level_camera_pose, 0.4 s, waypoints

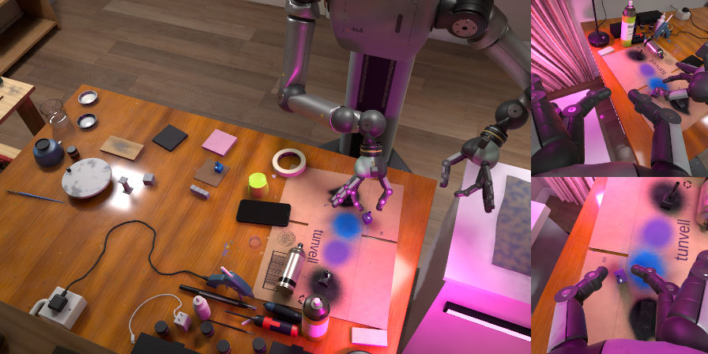R 241 1129 733, -1 76 -65, -100 0 1, 33, tips 0 -26 145, 23 103 129, 0 25 147, -23 103 129. L 430 997 696, -64 50 -59, -67 1 74, 24, tips 0 22 145, 23 -103 129, 0 -20 147, -23 -98 133. Camera 1217, -4 80 60, 100 5 0
R560782433499576435400500501033t500500500i500500500m500500500r500500500 L608749424436550441433501574024t500500500i500500500m500500500r500500500

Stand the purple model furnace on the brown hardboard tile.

R560783433499576435400500501025t500505500i500500501m500495500r500500501 L608749424436550441433501574025r500495495
